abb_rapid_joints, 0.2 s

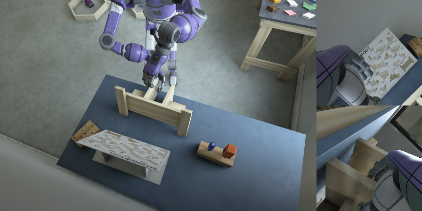R joints 101 19 -112 104 -32 -74 14, 580 41 95, 96 -27 5, 27 95 -12, 44, tips 15 17 124, 21 76 125, 4 76 125, -12 77 121. L joints 136 15 -61 46 75 -79 1, 705 76 404, 10 -5 -99, -87 48 -11, 44, tips 15 -17 124, 21 -76 125, 4 -76 125, -12 -77 121. Torso joints 347. Base. Camera 1184 223 1194, -40 -12 -91, -12 99 -8
T_ROB_R: MoveAbsJ [101.5,18.9,-112.4,104.3,-32.0,-74.2,14.4], vmax, fine, tool0;
T_ROB_R: g_MoveTo 44.3;
T_ROB_R: Set_thumb [15.2,17.1,124.1];
T_ROB_R: Set_index [21.1,76.4,125.2];
T_ROB_R: Set_middle [4.0,76.3,125.3];
T_ROB_R: Set_ring [-12.3,76.8,121.5];
T_ROB_L: MoveAbsJ [135.9,15.1,-60.6,45.9,75.1,-79.4,0.9], vmax, fine, tool0;
T_ROB_L: g_MoveTo 44.4;
T_ROB_L: Set_thumb [15.2,-17.0,124.4];
T_ROB_L: Set_index [21.2,-76.5,125.5];
T_ROB_L: Set_middle [4.3,-76.4,125.1];
T_ROB_L: Set_ring [-12.3,-76.8,121.5];
Set_torso [346.5];
Set_base [0.0,0.0,0.0];

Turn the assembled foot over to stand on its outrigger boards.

T_ROB_R: g_MoveTo 35.5;
T_ROB_R: Set_thumb [15.3,22.1,124.1];
T_ROB_R: Set_index [21.1,72.4,125.2];
T_ROB_R: Set_middle [4.0,71.3,125.3];
T_ROB_R: Set_ring [-12.3,71.8,121.5];
T_ROB_L: Set_thumb [15.3,-16.8,124.5];
T_ROB_L: Set_index [21.4,-76.5,125.7];
T_ROB_L: Set_middle [4.4,-76.4,125.0];
T_ROB_L: Set_ring [-12.3,-76.9,121.5];
